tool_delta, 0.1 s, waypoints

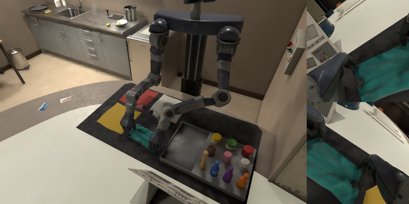R -181 973 794, 12 99 -4, -50 2 -87, 25, tips 15 19 124, 15 74 126, 6 43 74, -10 40 66, -22 39 60. L -37 973 687, -10 99 8, 52 -2 85, 24, tips 15 -19 124, 15 -74 126, 6 -43 74, -10 -40 66, -21 -39 60. Base. Camera 989, -3 67 74, 100 4 0

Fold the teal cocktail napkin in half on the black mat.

R499499503501500500495t500505500i500494500m500500500r500500500l500500500 L499501503498500500495t500496501i500506500m500500499r500499499l500501500 B500500500
